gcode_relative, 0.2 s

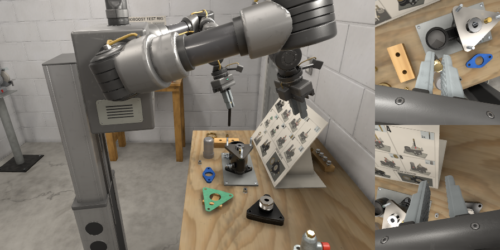R 590 -120 314, 41 11 -91, 26 -97 0, 23. L 443 162 250, 27 -25 -93, -67 -74 0, 11. Base. Camera 155 -852 630, 9 91 -41, 99 -12 -3

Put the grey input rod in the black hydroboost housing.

T2 G91 G1 X4.6 Y-46.1 Z0.2 A0.1 B0.2 C0.6 S0.1
